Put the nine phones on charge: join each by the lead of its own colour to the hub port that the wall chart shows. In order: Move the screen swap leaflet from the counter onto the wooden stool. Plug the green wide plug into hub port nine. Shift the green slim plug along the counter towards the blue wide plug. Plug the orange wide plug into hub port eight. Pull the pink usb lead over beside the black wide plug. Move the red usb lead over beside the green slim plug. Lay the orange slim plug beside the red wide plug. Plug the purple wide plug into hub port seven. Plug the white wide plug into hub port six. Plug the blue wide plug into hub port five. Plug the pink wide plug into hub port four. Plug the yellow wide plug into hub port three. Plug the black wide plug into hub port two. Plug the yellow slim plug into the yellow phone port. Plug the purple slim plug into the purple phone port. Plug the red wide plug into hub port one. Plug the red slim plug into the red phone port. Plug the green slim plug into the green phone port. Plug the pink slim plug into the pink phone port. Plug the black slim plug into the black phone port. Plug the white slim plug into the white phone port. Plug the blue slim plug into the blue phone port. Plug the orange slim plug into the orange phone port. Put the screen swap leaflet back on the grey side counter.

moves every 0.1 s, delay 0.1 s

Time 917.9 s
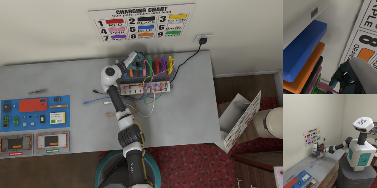C580 R506769336590543492508501600000t519537605i518558607m506545563r490543556l478542551e486746241

hold
R500501498
R500501496
R499502497
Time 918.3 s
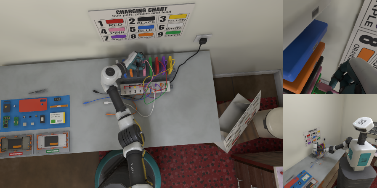C580 R506769336590543492508501600000t518537606i518558607m506545563r490543556l478542551e486746241

R499502498
R499502499
R500502499
hold
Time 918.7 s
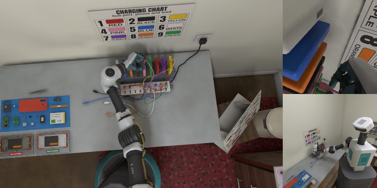C580 R505770336590542492508501600000t518537606i518558607m506545563r490543556l478542551e487747241

R500502499
hold
hold
R500500498
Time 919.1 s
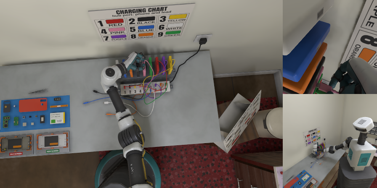C580 R505770336590543492508501600000t517537605i518558607m506545563r490543556l478542551e486747241

hold
R500499498
R500499499
R500499500
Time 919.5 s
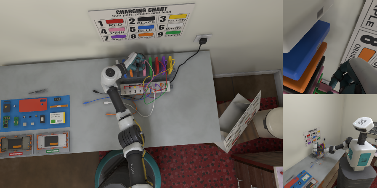C580 R505770336590543492508501600000t517537606i518558607m506545563r490543556l478542551e487747241

R499499501
R499500501
R499501500
R500501499
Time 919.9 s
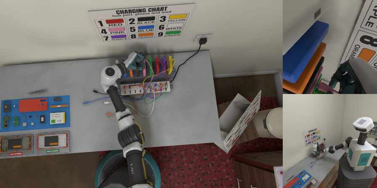C580 R505770336590542492508501600000t517537606i518558607m506545563r490543556l478542551e486746241

R500502499
hold
hold
hold
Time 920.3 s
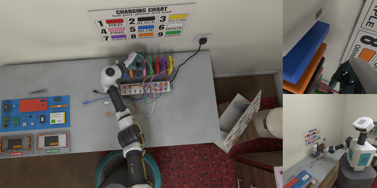C580 R506770336590543492508501600000t517537606i518558607m506545563r490543556l478542551e486746241

hold
R499499498
hold
R500499499
R500499499
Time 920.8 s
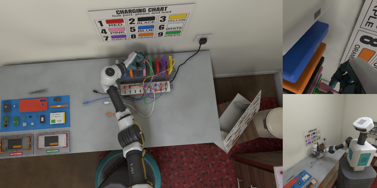C580 R505770336590543492508501600000t517537606i518558607m506545563r490543556l478542551e486746241

R499500499
hold
R499501499
hold
R499502499
hold
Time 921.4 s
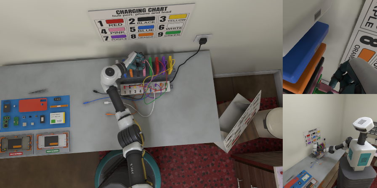C580 R505770336590543492508501600000t517537606i518558607m506545563r490543556l478542551e486746241

R500502498
hold
hold
hold
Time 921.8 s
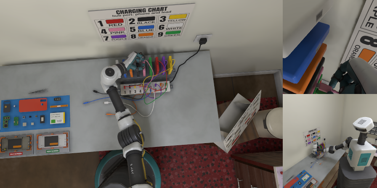C580 R505770336590543492508501600000t517537606i518558607m506545563r490543556l478542551e486746241

R500500499
R500499499
hold
R500499499
R499499499t503514491
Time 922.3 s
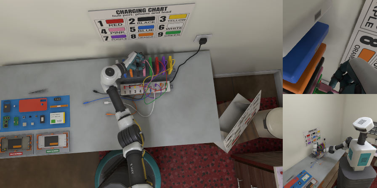C580 R505770336590543492508501600000t517537606i518558607m506545563r490543556l478542551e486746241

hold
R499500498
R499501498
R499502499
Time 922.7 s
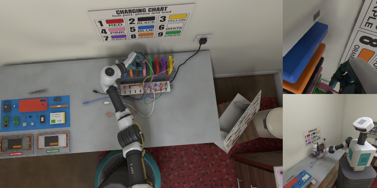C580 R505769336590543492508501600000t519537606i518558607m506545563r490543556l478542551e486746241

R500502499
hold
R500502499
hold
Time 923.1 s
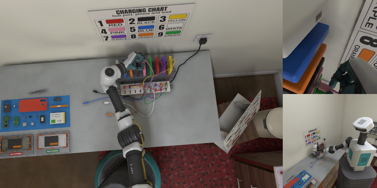C580 R505770336590543492508501600000t518537605i518558607m506545563r490543556l478542551e486746241

hold
hold
R499502499
R498502499
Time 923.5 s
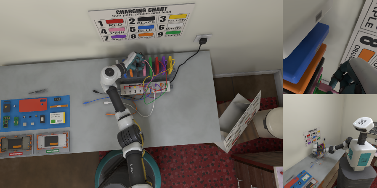C580 R505770336590543492508501600000t518537605i518558607m506545563r490543556l478542551e486746241

hold
R498502498
hold
R498502499
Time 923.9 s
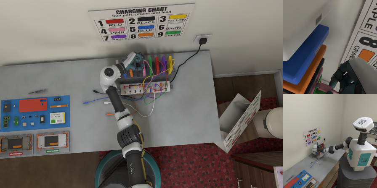C580 R504770336590543492508501600000t518537605i518558607m506545563r490543556l478542551e485746241

hold
hold
hold
R499501499
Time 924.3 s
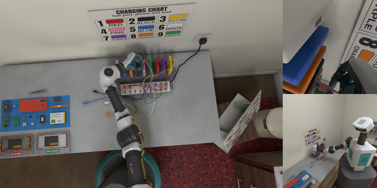C580 R504770336590543492508501600000t518537605i518558607m506545563r490543556l478542551e485746241

R499500499
R500499498
hold
R502499500
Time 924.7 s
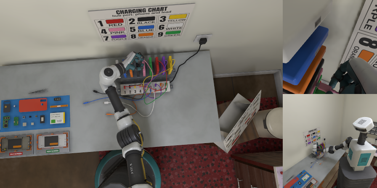C580 R504770336590543492508501600000t519537605i518558607m506545563r490543556l478542551e485746241

R503499501
R504499500
R503500500
hold
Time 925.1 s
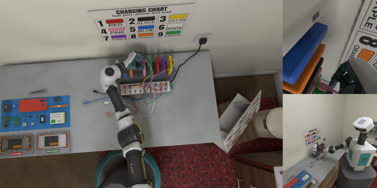C580 R505769336590542492508501600000t519537605i518558607m506545563r490543556l478542551e486746241

R500500499
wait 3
R500500499501500500500
R501500498502500500500
R501501498502500500500
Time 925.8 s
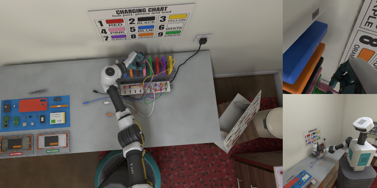C580 R506769336590543492508501600000t519537605i518558607m506545563r490543556l478542551e486746241

hold
R500502499
hold
R499501499500497500500
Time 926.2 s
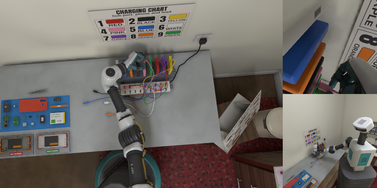C580 R506770336590543493508499600000t519537605i518558607m506545563r490543556l478542551e487747241

R499502498500496500500
R500502499500503500500
R500502500500509500500
R499502499500503500500
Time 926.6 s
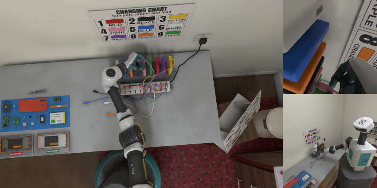C580 R506770336590543492509499600000t518537605i518558607m506545563r490543556l478542551e487747241

R500502498500494500500
R501502498500496500500
R500502499500502500500
hold
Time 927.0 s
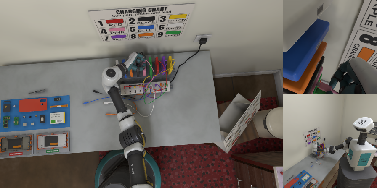C580 R506770336590543494508499600000t518537605i518558607m506545563r490543556l478542551e487747241

hold
hold
hold
R500501499
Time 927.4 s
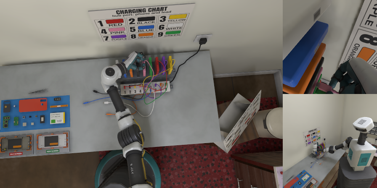C580 R506770336590543492509499600000t518537605i518558607m506545563r490543556l478542551e486746242

R500500499
hold
R500499498
R499499498
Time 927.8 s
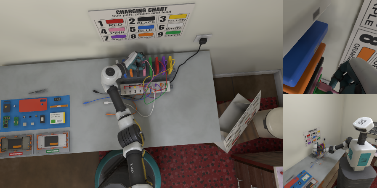C580 R506770336590543492509499600000t519537605i518558607m506545563r490543556l478542551e486746241

hold
R498500499
R499501499
R499502499
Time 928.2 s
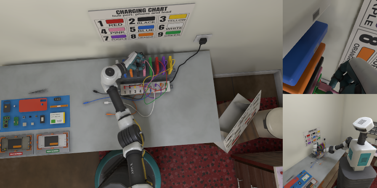C580 R505770336590543492510499600000t519537605i518558607m506545563r490543556l478542551e486746241

hold
R500502499
hold
R500502499
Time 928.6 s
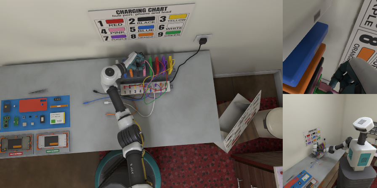C580 R505770336590543492509499600000t518537605i518558607m506545563r490543556l478542551e486746241

hold
hold
R500501498
R500500498
R500500499
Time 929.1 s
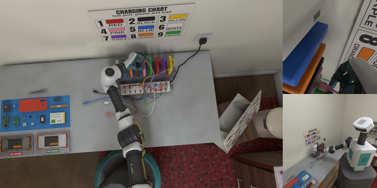C580 R505770336590543492509499600000t519537605i518558607m506545563r490543556l478542551e486746241

R500499499
R499499499t501514492
hold
R499501499
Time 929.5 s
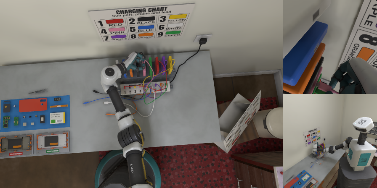C580 R505770336590543492510499600000t519537605i518558607m506545563r490543556l478542551e486746241

hold
hold
R499502498
hold
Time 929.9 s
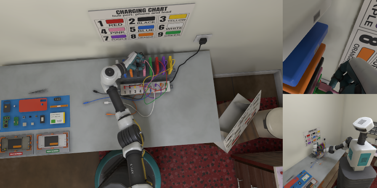C580 R505770336590543492510499600000t518537606i518558607m506545563r490543556l478542551e486746241

R500502499
hold
R500502499
hold
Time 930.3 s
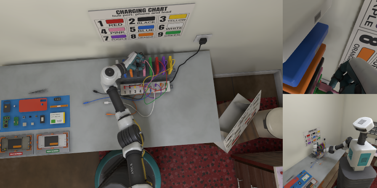C580 R505770336590543492509499600000t518537605i518558607m506545563r490543556l478542551e486746241

hold
R500501499
R500500499
R500499498
hold
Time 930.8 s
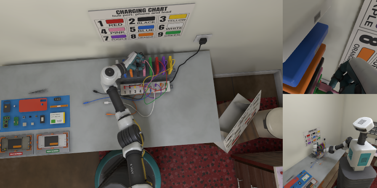C580 R505770336590543492509499600000t518537605i518558607m506545563r490543556l478542551e486746241

R499500499
hold
hold
R499501499
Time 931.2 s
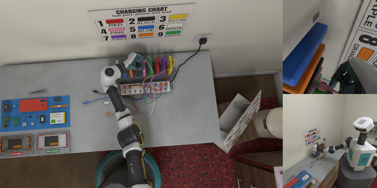C580 R505770336590543492510499600000t518537605i518558607m506545563r490543556l478542551e486746241

R499502499
hold
hold
R500502498
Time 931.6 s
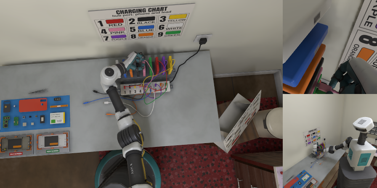C580 R505770336590543492510499600000t518537605i518558607m506545563r490543556l478542551e486746241

hold
R500502499
hold
hold
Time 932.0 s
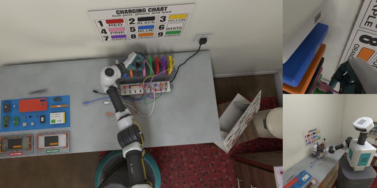C580 R505770336590543492510499600000t518537605i518558607m506545563r490543556l478542551e486746241

R499501499
R499500499
R500499498
R500499498
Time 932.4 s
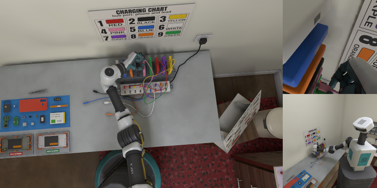C580 R505770336590543492510499600000t518537605i518558607m506545563r490543556l478542551e486746241

hold
R499500499
hold
R499501499
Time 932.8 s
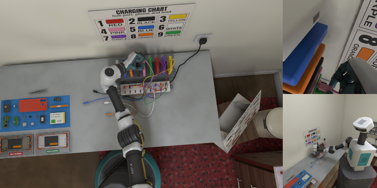C580 R505770336590543492510499600000t518537605i518558607m506545563r490543556l478542551e486746241

R499502499
hold
R499502499
hold
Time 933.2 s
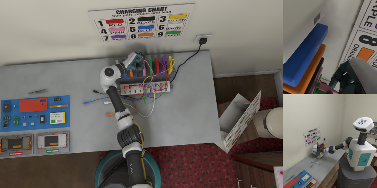C580 R505770336590543492510499600000t518537605i518558607m506545563r490543556l478542551e486746241

hold
hold
R500500498
hold
R500499499
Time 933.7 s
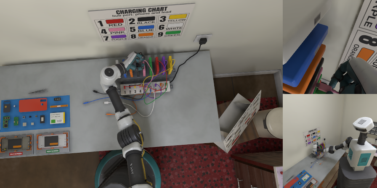C580 R505770336590543492509499600000t518537605i518558607m506545563r490543556l478542551e486746241

R499499499
hold
R499501499
hold
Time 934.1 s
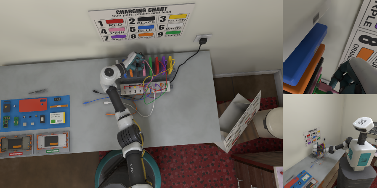C580 R505770336590543492510499600000t518537605i518558607m506545563r490543556l478542551e486746241

R499502499
hold
R499502499
hold
R499502498
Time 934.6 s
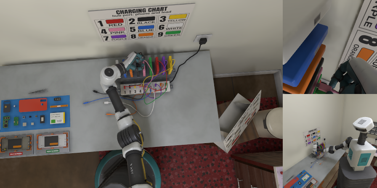C580 R505770336590543492510499600000t518537605i518558607m506545563r490543556l478542551e485746241

hold
hold
hold
R499501499
R499499499
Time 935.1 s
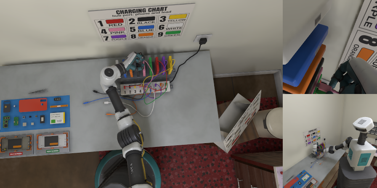C580 R505770336590543492510499600000t518537605i518558607m506545563r490543556l478542551e485746241

R499498499
R500497499
hold
R499499499
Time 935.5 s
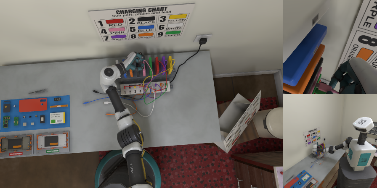C580 R504769336590543492509499600000t518537606i518558607m506545563r490543556l478542551e485746241

hold
hold
hold
R501500499
R503500499
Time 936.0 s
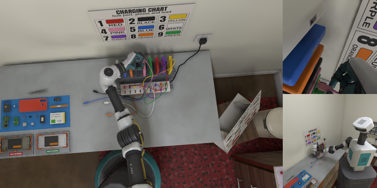C580 R504769336590543492510499600000t518537606i518558607m506545563r490543556l478542551e485746241

R503501499
hold
R499502499
R499502499
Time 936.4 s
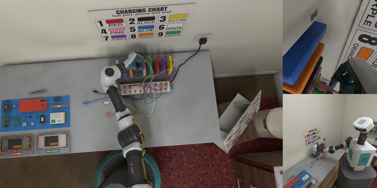C580 R505769336590543492510499600000t518537606i518558607m506545563r490543556l478542551e486746241

R499502499
R500502498
hold
R500502499
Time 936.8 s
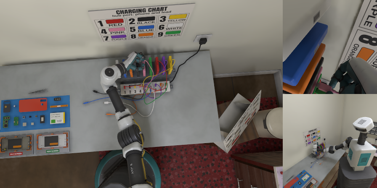C580 R505770336590543492509499600000t518537605i518558607m506545563r490543556l478542551e486746241

hold
hold
R500502498500498500500
R500502498500496500500
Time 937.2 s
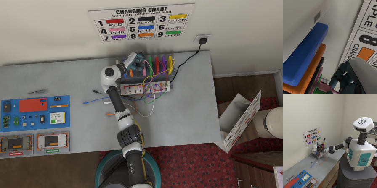C580 R505770336590543492509499600000t518537605i518558607m506545563r490543556l478542551e486746241

R500503499499500500500
R500503499499505500500
R499503499500508500500
R499503498500507500500
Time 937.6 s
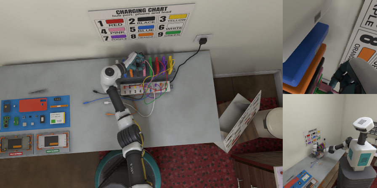C580 R505770336590543490511499599000t518537605i518558607m506545563r490543556l478542551e486746242

R500504498500501500500
R501504498500495500500
R501504498499495500500
hold
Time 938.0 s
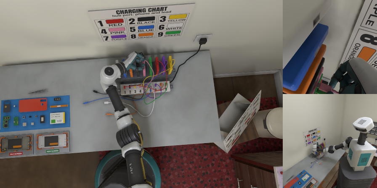C580 R505770336590543490511499599000t517537605i518559607m506545563r490543556l478542551e485745242

hold
R499504498500495499500
R500503498500491499500
R500503497500492500500
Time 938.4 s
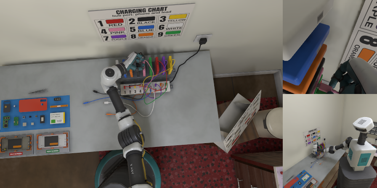C580 R505770336590543495506499600000t517537605i518559607m506545563r490543556l478542551e486747241

hold
hold
hold
R500504499499496499500
